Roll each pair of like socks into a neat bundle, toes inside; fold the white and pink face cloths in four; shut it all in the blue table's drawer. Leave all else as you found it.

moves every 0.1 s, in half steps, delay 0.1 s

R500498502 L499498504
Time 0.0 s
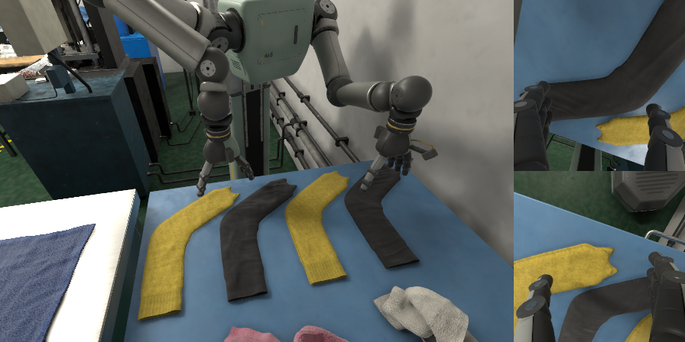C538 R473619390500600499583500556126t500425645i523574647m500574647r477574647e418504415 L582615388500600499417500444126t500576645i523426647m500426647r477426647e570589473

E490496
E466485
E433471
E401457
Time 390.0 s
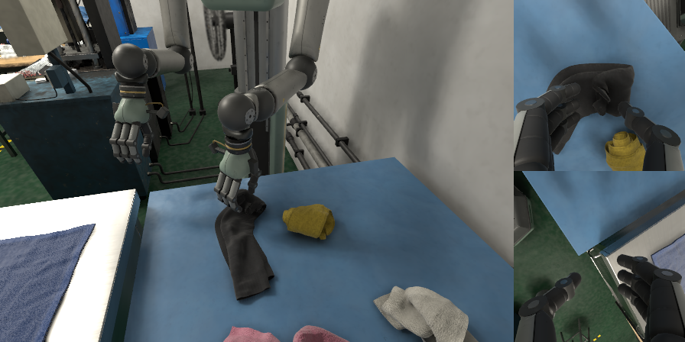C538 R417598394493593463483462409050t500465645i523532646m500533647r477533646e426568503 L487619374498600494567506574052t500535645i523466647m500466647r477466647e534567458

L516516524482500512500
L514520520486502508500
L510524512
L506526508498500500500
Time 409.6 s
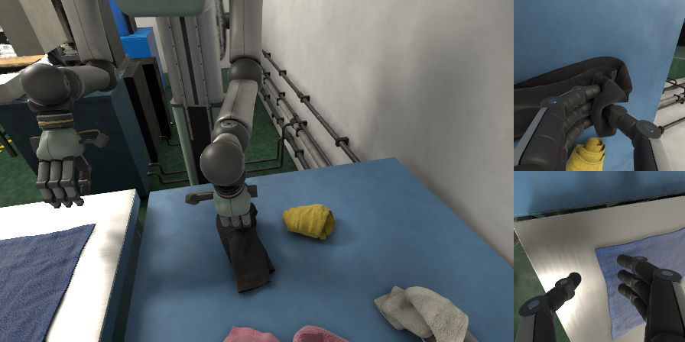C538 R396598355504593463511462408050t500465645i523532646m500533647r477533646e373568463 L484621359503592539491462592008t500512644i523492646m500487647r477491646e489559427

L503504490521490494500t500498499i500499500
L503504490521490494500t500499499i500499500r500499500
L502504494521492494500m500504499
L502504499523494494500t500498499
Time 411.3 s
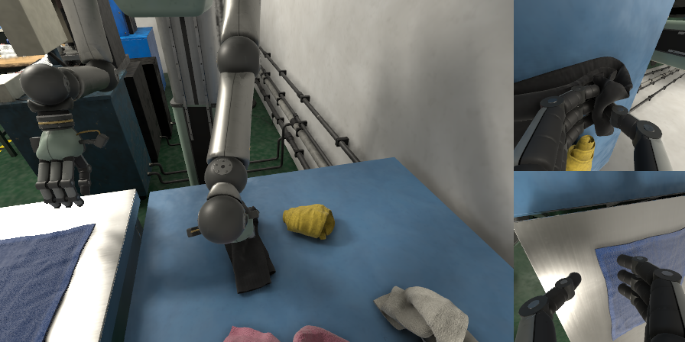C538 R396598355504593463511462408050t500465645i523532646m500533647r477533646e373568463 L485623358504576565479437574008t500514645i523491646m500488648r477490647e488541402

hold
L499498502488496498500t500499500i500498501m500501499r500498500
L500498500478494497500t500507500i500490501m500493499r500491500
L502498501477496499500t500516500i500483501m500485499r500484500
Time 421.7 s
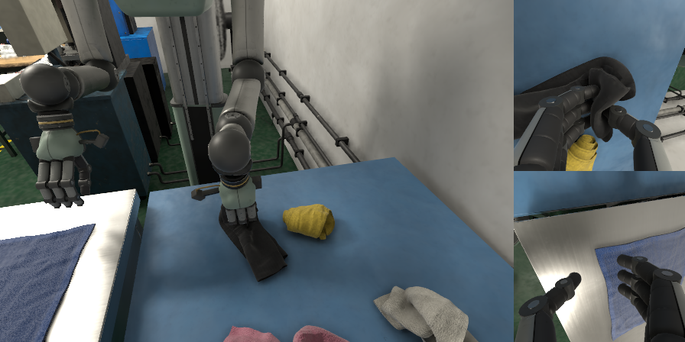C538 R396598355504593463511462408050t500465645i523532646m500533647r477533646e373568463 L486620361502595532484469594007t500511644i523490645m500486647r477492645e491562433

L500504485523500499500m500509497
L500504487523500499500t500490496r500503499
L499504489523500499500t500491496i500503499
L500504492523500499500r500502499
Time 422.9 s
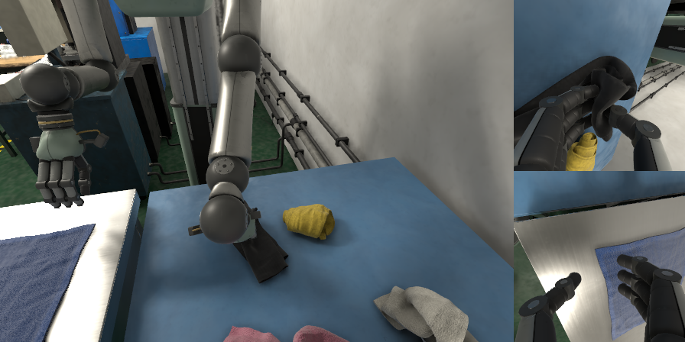C538 R396598356504593463511462408050t500465645i523532646m500533647r477533646e373568463 L486622357504576565482436575008t500512644i523490645m500487647r477491645e488541402

Li500502500
Lr500501500
Lm500506498
L500496506i500502499
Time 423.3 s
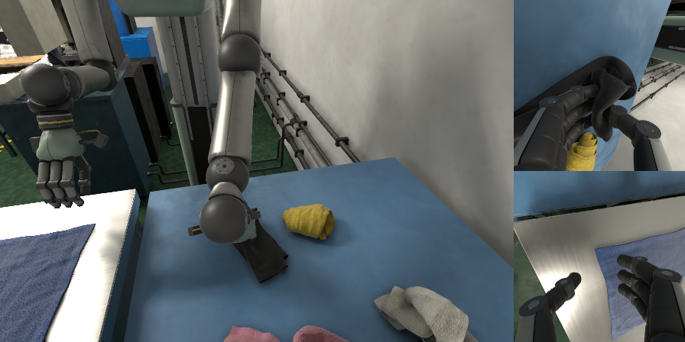C538 R396598355504593463511462408050t500465645i523532646m500533647r477533646e373568463 L486623357504576565482436575008t500512644i523490646m500487647r477491646e488541401

Lt500494497
Lt500494498
hold
Li500501500
hold
Lt500494498
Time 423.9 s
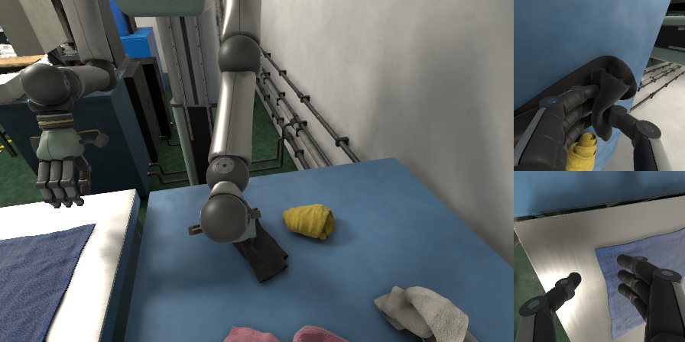C538 R396598355504593463511462408050t500465645i523532646m500533647r477533646e373568463 L486622357504575565482436575008t500512645i523490646m500487647r477491646e488541402

Lt500495498
Lm500505498
Lt500496499m500505499r500501500
Li500501500
hold
hold
Lt500497499r500501500
Li500501500
Lm500504499
Lt500498499
hold
hold
hold
Lr500500499
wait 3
Lr500500501
L501498504500498500500
L503498503499492496500r500501500
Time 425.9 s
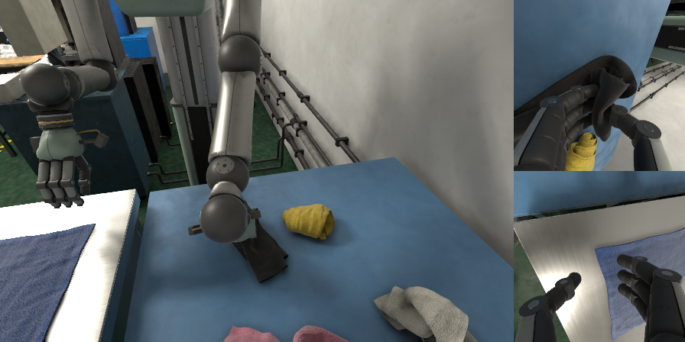C538 R396598355504593463511462408050t500465645i523532646m500533647r477533646e373568463 L486623357504575566482436575009t500513645i523490647m500487648r477489647e488541402

L504498501497486489500
L506498502498482487500
L505498504498482487500
L506496502498482487500
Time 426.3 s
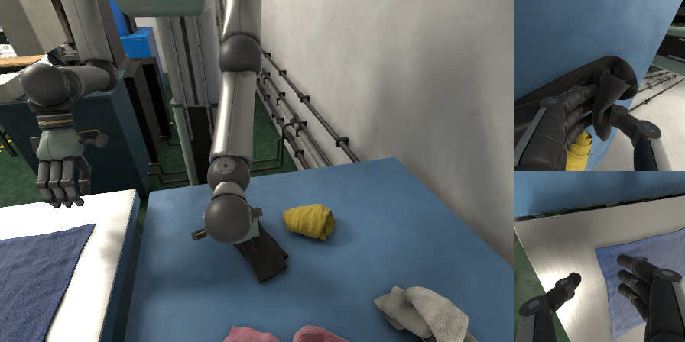C538 R396598355504593463511462408050t500465645i523532646m500533647r477533646e373568463 L487623357503576565468439573009t500513645i523490647m500487648r477490647e489541402

L506498502498482487500
hold
hold
hold
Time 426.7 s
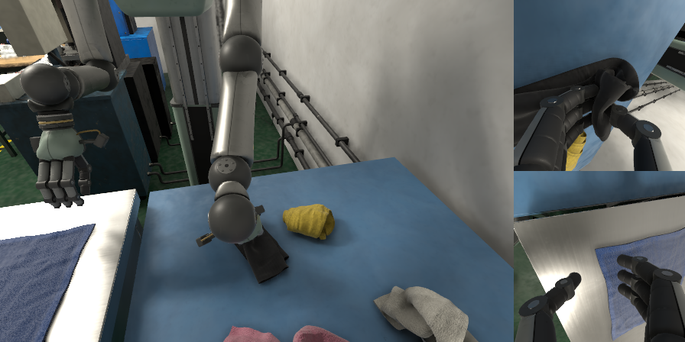C538 R396598355504593463511462408050t500465645i523532646m500533647r477533646e373568463 L488623357502576564459442570009t500513645i523490647m500487648r477490647e489541402

hold
L499498502485500500500t500500499i500498500m500501499r500498500
L501498498473500500500t500508500i500490500m500493499r500490500
L504500501473500500500t500518500i500481500m500485499r500481500
L505498497479500500500t500520500i500480500m500484499r500480500
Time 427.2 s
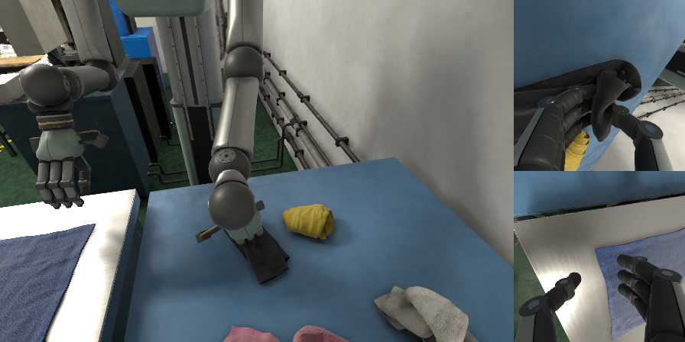C538 R396598356504593463511462408050t500465645i523532646m500533647r477533646e373568463 L488623355502585553459453578020t500519645i523482647m500482647r477482647e491551413

L504500495485500502500t500517500i500485500m500485500r500485500
L504500493489500501500t500509500m500491500
L505502491490500499500
L504502493490500499500
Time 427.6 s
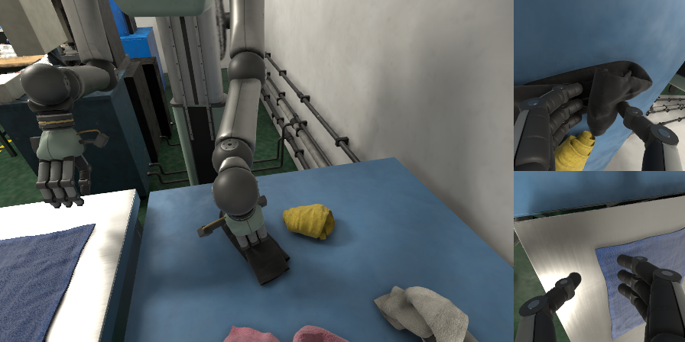C538 R396598355504593463511462408050t500465645i523532646m500533647r477533646e373568463 L489624353502590544459460582048t500534646i523468647m500468647r477468647e492553417

L504498495487500500500
L504498495485500502500
L506498495485500502500
L504498493487500500500
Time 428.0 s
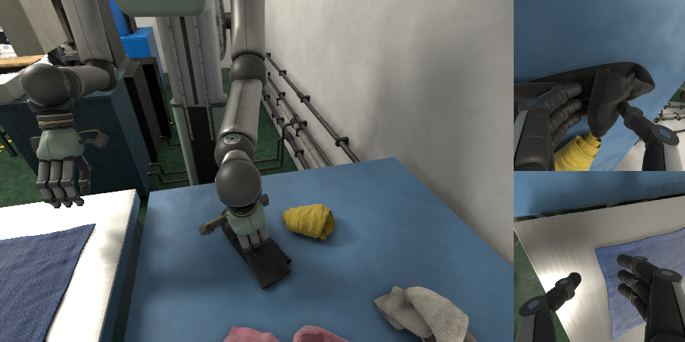C538 R396598356504593463511462408050t500465645i523532646m500533647r477533646e373568463 L490624351501594535459469586049t500534646i523467647m500468647r477467647e492556421

L504500493489500501500
L504498493489500501500
L504498493490500499500
L504500495490500499500
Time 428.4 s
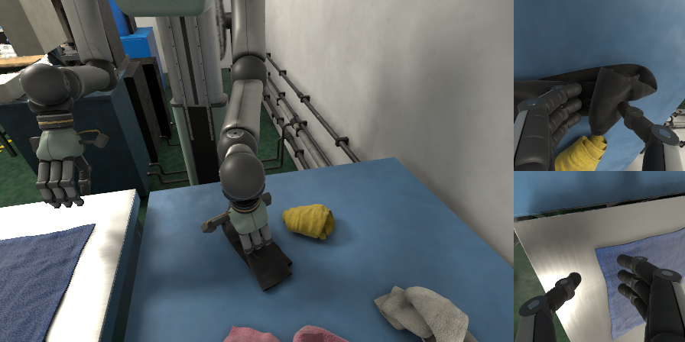C538 R396598355504593463511462408050t500465645i523532646m500533647r477533646e373568463 L491624349501596527459475588050t500535646i523467647m500468647r477467647e493557423

L504500493489500501500
L504498493492500500500
L504498495494500500500t500500499
L503498497
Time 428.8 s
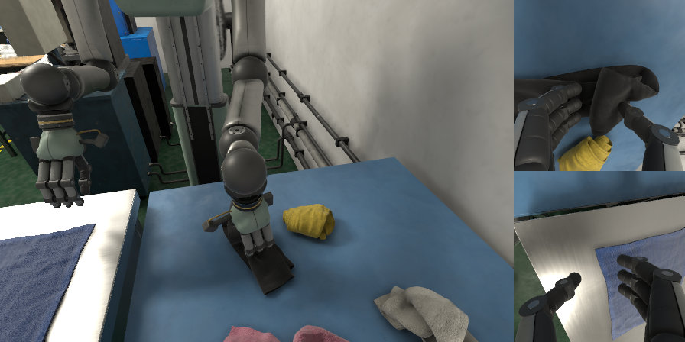C538 R396598356504593463511462408050t500465645i523532646m500533647r477533646e373568463 L492624347501598521459481589050t500535646i523467647m500467647r477467647e493558425

L500486500
L500472500
L502462499
L503458497
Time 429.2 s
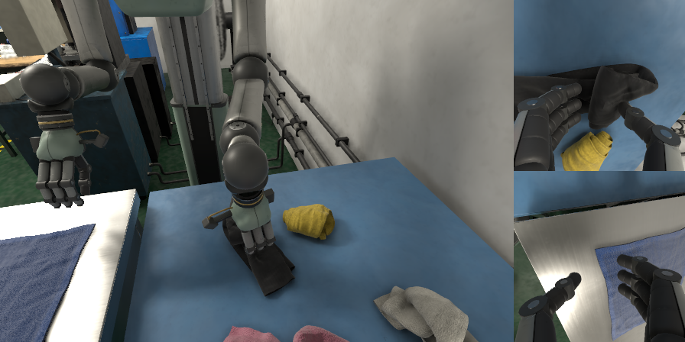C538 R396598355504593463511462408050t500465645i523532646m500533647r477533646e373568463 L493619347500598521459481589050t500535645i523467647m500467647r477467647e494558425

L501458496
L501460498
L500474500
hold
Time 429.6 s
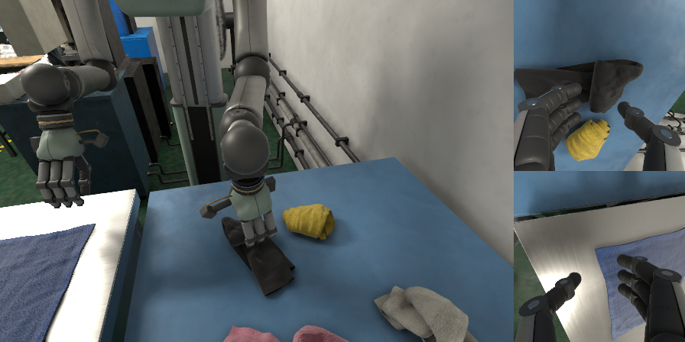C538 R396598355504593463511462408050t500465645i523532646m500533647r477533646e373568463 L493612346500598521459481589050t500535645i523467647m500467647r477467647e495558424

hold
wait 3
L500498500
hold
hold
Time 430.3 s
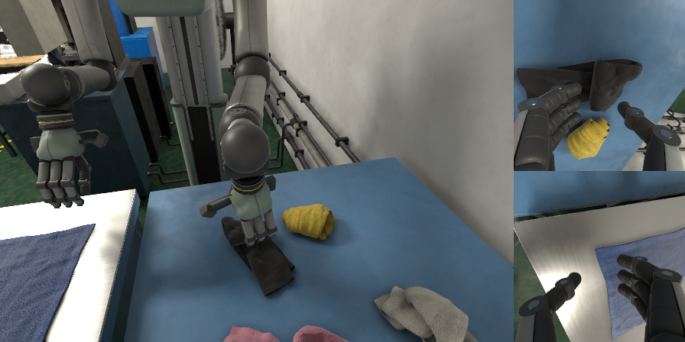C538 R396598355504593463511462408050t500465645i523532646m500533647r477533646e373568463 L493612346500598521459481589050t500535645i523467647m500467647r477467647e495558424

hold
L495502515489504501500t500503500i500497500m500497500r500497500
L491506529481506500500t500504500i500496500m500496500r500496500
L491510537477508501500m500496500
L491508535477508501500
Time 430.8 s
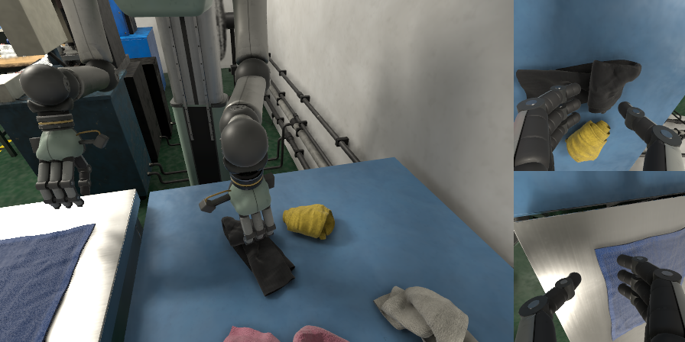C538 R396598355504593463511462408050t500465645i523532646m500533647r477533646e373568463 L492613349501599512462489592054t500537645i523465647m500465647r477465647e495562434

L491510535477508501500
L490512533477508501500
L491514529477506501500
L492514525477504501500
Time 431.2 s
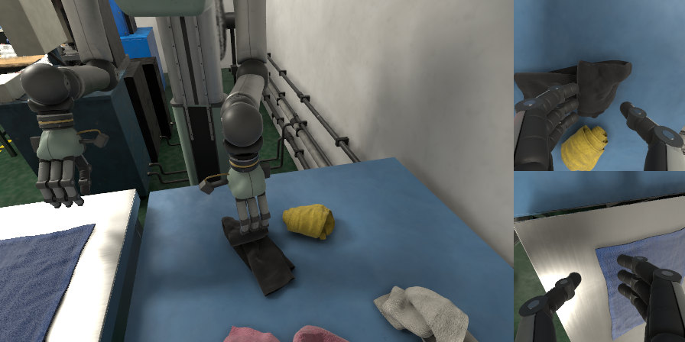C538 R396598356504593463511462408050t500465645i523532646m500533647r477533646e373568463 L490615355500600494467505594057t500538645i523464647m500463647r477464647e493567451

L497516518477502501500
L498520512475502501500
L500522508477500499500
L500526508479500500500e471500539
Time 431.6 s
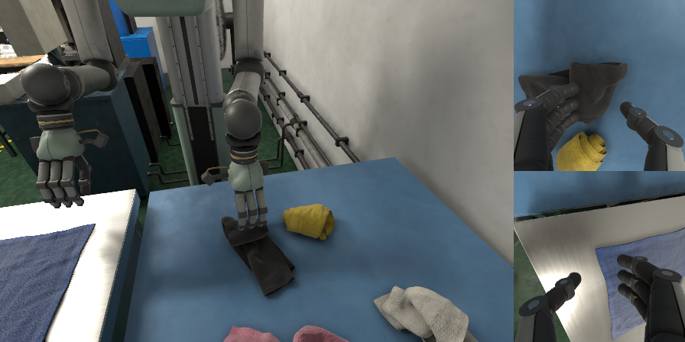C538 R396598356504593463511462408050t500465645i523532646m500533647r477533646e373568463 L489619358499597477469522592057t500538645i523464647m500463647r477464647e490568463

L501532504487500500500
L499534504
L498520501
L499506502
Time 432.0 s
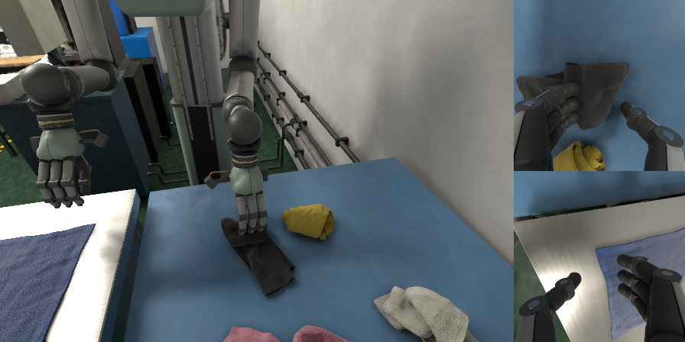C538 R396598356504593463511462408050t500465645i523532646m500533647r477533646e373568463 L489626358499595470469528591058t500538645i523464647m500463647r477463647e485568466

hold
hold
hold
hold
hold
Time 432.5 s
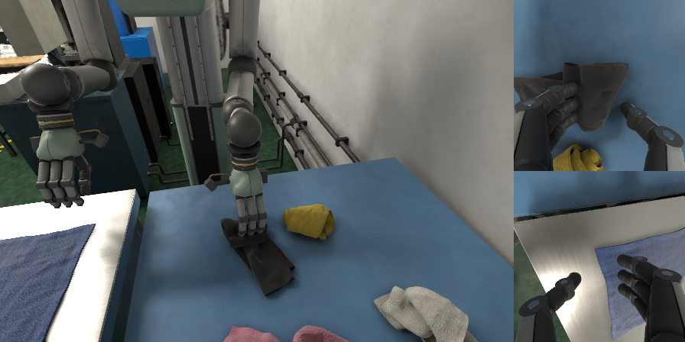C538 R396598355504593463511462408050t500465645i523532646m500533647r477533646e373568463 L489626358499595470469529591058t500538645i523464647m500463647r477463647e486568466

Lr500499500
Lt500499500i500501500m500501500r500501500
L502500501498500499500t500496500i500505500m500505500r500505500
L502500499t500492500i500508500m500508500r500508500
L501500498496500501500t500489500i500511500m500511500r500511500
L501500496496500501500t500488500i500512500m500512500r500512500
